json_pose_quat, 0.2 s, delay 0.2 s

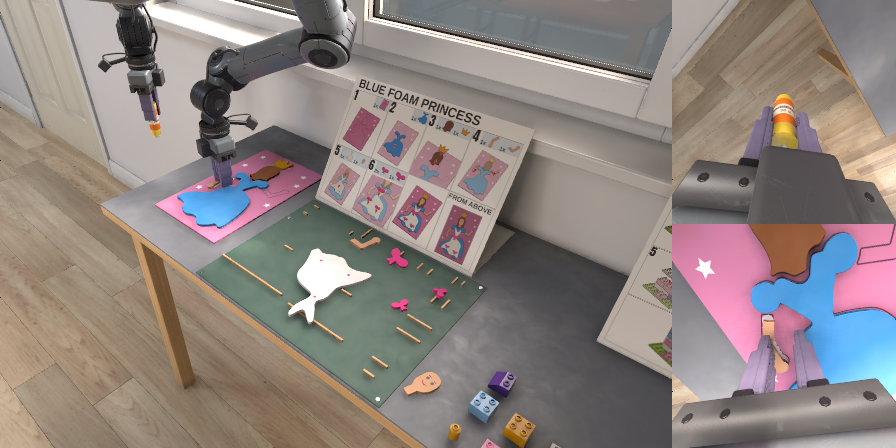R 251 32 734, 0 0 -100, -55 -83 0, 24. L 336 282 829, -1 1 -100, -94 -35 1, 26. Base. Camera -641 -607 1391, 75 28 -60, 36 -93 0
{"right": {"position": [0.251, 0.032, 0.734], "rotation": [0.001, 0.957, -0.290, 0.002], "gripper": 0.024}, "left": {"position": [0.336, 0.282, 0.829], "rotation": [0.002, -0.821, 0.571, 0.007], "gripper": 0.026}, "base": [0.000, 0.000, 0.000]}

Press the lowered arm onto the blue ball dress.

{"right": {"position": [0.255, 0.040, 0.737], "rotation": [-0.002, 0.952, -0.305, 0.000], "gripper": 0.027}, "left": {"position": [0.336, 0.283, 0.830], "gripper": 0.015}}
